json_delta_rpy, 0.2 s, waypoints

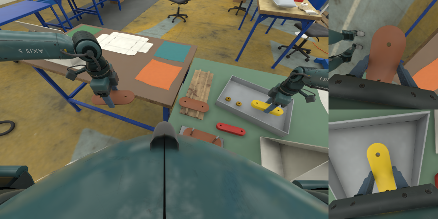R 486 -539 892, 0 0 -100, -88 47 0, 45. L 433 207 1033, 0 0 -100, 100 4 0, 71. Base. Head 0 55. Camera 102 0 1420, 57 0 -82, 0 -100 0

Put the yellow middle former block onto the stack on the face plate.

{"right": {"position": {"x": -2.0, "y": 13.0, "z": 34.0}, "rotation": {"roll": 0.0, "pitch": 0.0, "yaw": 0.5}, "grip": 0.32}, "left": {"position": {"x": -0.2, "y": 0.1, "z": 0.3}, "grip": 0.55}, "head": {"pan": 0.0, "tilt": -0.1}}
